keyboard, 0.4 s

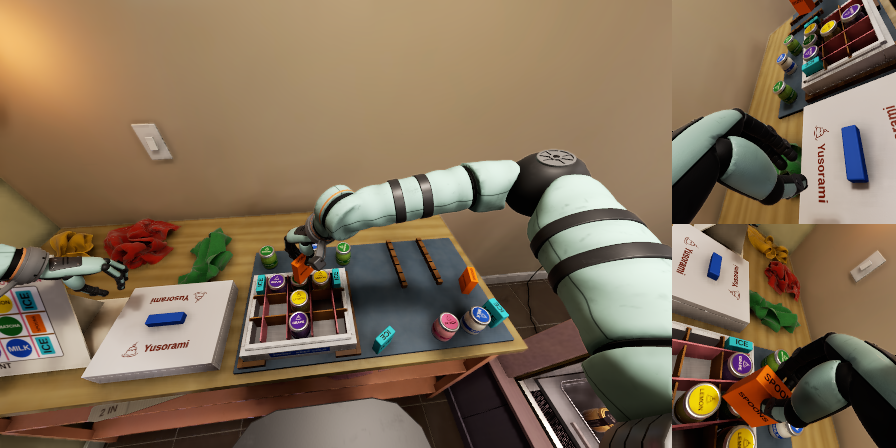R -77 418 322, 1 100 0, -85 0 53, 16, tips 13 25 105, 18 54 105, 3 53 105. L -492 445 261, 0 100 0, -75 0 -66, 15, tips 13 -25 104, 18 -53 106, 3 -54 105. Base. Camera 649, 0 69 73, 100 -1 0

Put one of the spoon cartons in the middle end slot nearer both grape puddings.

R> a84 f11 s28 q25 x15 L> x1
